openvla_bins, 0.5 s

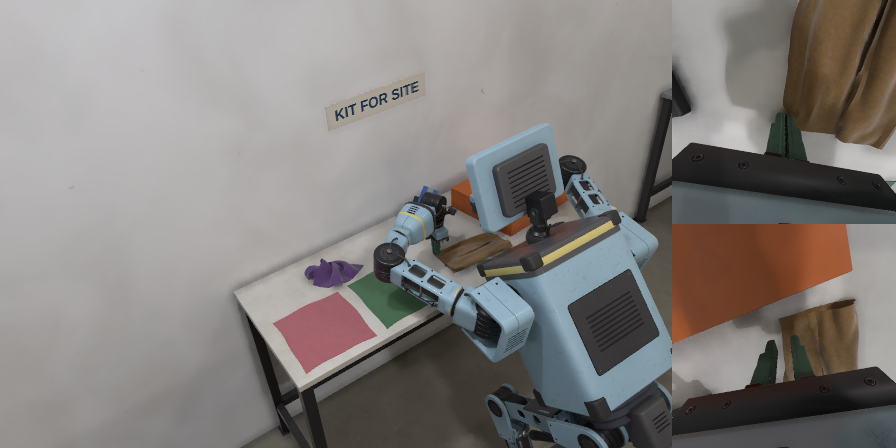R 551 5 1931, 20 79 58, 46 45 -77, 19. L 364 97 1903, 16 80 58, 35 50 -79, 1. Base. Camera 1213, -13 -82 -56

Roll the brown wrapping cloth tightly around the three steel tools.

128 128 128 128 128 128 45 124 114 116 128 128 126 0 128 128 128
